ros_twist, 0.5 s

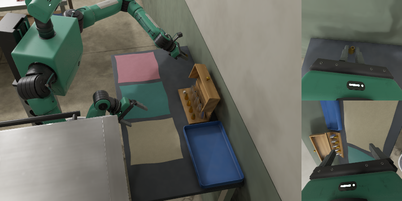R 528 -195 993, 68 24 -69, -60 -36 -71, 110. L 714 381 904, 71 21 -67, 27 -96 -2, 21. Base. Camera 751 -1061 2126, -12 65 -75, 99 17 0

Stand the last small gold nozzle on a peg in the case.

right_twist: {linear: {x: 0.000, y: -0.001, z: 0.000}, angular: {x: 0.00, y: 0.00, z: 0.00}}
right_gripper: {position: 0.110}
left_twist: {linear: {x: -0.039, y: -0.189, z: 0.030}, angular: {x: 0.00, y: 0.00, z: 0.02}}
left_gripper: {position: 0.017}
cmd_vel: {linear: {x: 0.000, y: 0.000}, angular: {z: 0.000}}
